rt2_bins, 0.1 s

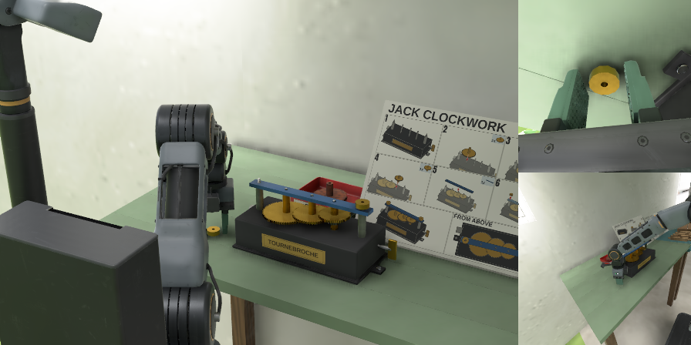R 516 228 22, 0 1 -100, 53 -85 0, 39. Base. Camera -885 -710 893, 79 46 -41, 49 -87 -3

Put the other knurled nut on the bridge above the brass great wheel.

0 129 128 127 128 130 128 255 128 128 128
